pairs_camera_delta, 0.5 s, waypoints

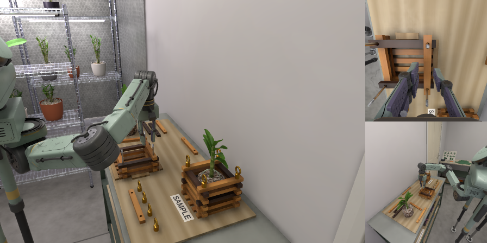R -143 69 1071, -2 91 41, 92 -15 36, 30. Base. Camera 1454, 2 -91 -41

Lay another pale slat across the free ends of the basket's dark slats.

position x=-91 y=-67 z=+54 rotation rx=-0.2 ry=+0.4 rz=+0.2 | base forward=+0 left=+0 turn_left=+0.0
